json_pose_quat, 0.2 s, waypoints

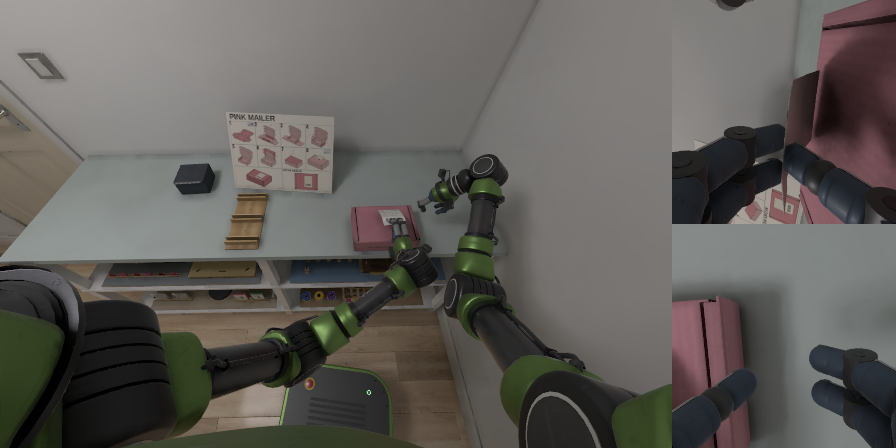R 690 -258 912, 24 5 -97, 18 -98 0, 31, tips 0 -25 146, 12 23 147, -12 24 147. L 603 -129 918, 97 16 -16, -16 -2 -99, 0, tips 0 7 144, 12 -6 146, -12 -5 146. Base. Head 7 54. Camera 107 7 1586, 58 7 -81, 12 -99 0
{"right": {"position": [0.690, -0.258, 0.912], "rotation": [0.013, -0.988, -0.088, -0.123], "gripper": 0.031, "thumb": [0.000, -0.025, 0.146], "index": [0.012, 0.023, 0.147], "middle": [-0.012, 0.024, 0.147]}, "left": {"position": [0.603, -0.129, 0.918], "rotation": [0.494, -0.580, 0.495, -0.419], "gripper": 0.000, "thumb": [0.000, 0.007, 0.144], "index": [0.012, -0.006, 0.146], "middle": [-0.012, -0.005, 0.146]}, "base": [0.000, 0.000, 0.000], "head": [0.121, 0.948]}

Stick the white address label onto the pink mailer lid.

{"right": {"position": [0.689, -0.236, 0.916], "rotation": [0.013, -0.990, -0.088, -0.109], "index": [0.012, 0.024, 0.147]}, "left": {"position": [0.604, -0.129, 0.915], "rotation": [0.481, -0.590, 0.505, -0.407], "thumb": [0.000, -0.002, 0.140], "index": [0.012, 0.002, 0.142], "middle": [-0.012, 0.005, 0.141]}, "head": [0.118, 0.948]}
